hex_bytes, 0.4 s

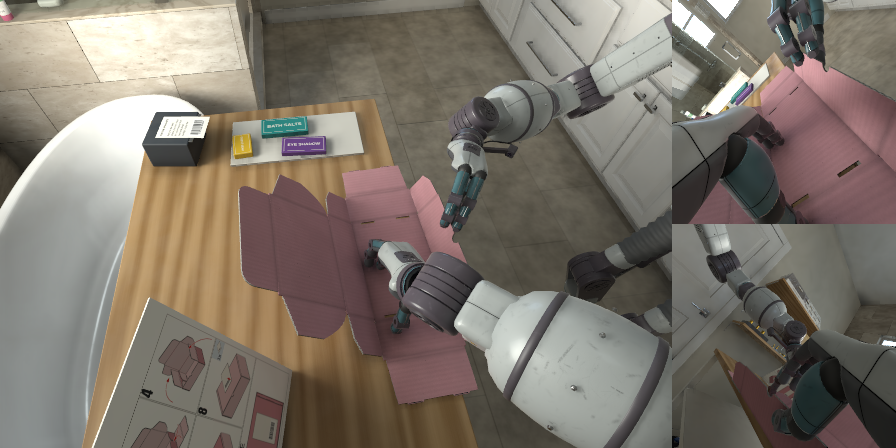R 217 651 484, -34 62 -71, -17 -78 -60, 39, tips 19 30 153, 30 89 154, 6 90 154. L 81 702 354, -21 98 -2, 19 2 -98, 116, tips 23 9 151, 29 -123 155, 6 -131 155. Base. Camera 723, -2 81 59, 100 2 0

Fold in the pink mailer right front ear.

800800800800800800A6580D7F880B800800800800800800800800800800800800266800800800800800800800800800800800800
